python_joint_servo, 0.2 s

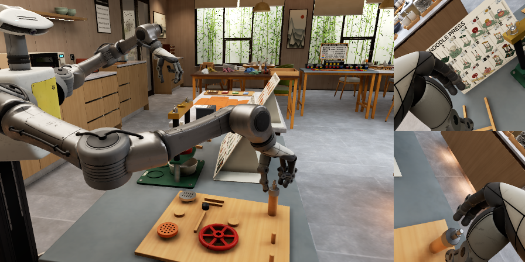R joints 63 52 -48 74 69 -62 11, 820 -335 110, 0 0 -100, 94 34 0, 49, tips 13 18 134, 26 83 136, 7 83 135, -11 43 71. L joints 76 89 -46 106 -83 75 -160, 553 303 333, 0 0 -100, -94 34 0, 49, tips 13 -18 134, 25 -83 136, 7 -84 135, -11 -43 71. Torso joints 594. Base. Camera 508 -1041 492, 12 95 -29, 99 -13 -1
right.servo_j([1.093, 0.914, -0.829, 1.297, 1.212, -1.081, 0.190])
right.gripper.move(0.049)
right.move_thumb(0.013, 0.018, 0.134)
right.move_index(0.026, 0.083, 0.136)
right.move_middle(0.007, 0.083, 0.135)
right.move_ring(-0.011, 0.043, 0.071)
left.servo_j([1.321, 1.556, -0.809, 1.847, -1.455, 1.301, -2.800])
left.gripper.move(0.049)
left.move_thumb(0.013, -0.018, 0.134)
left.move_index(0.025, -0.083, 0.136)
left.move_middle(0.007, -0.084, 0.135)
left.move_ring(-0.011, -0.043, 0.071)
torso.move(0.594)
base.move(0.000, 0.000, 0.000)

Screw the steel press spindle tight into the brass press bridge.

right.servo_j([1.075, 0.905, -0.832, 1.292, 1.200, -1.061, 0.187])
right.move_ring(-0.011, 0.043, 0.072)
left.gripper.move(0.048)
left.move_middle(0.007, -0.084, 0.136)
left.move_ring(-0.011, -0.044, 0.070)
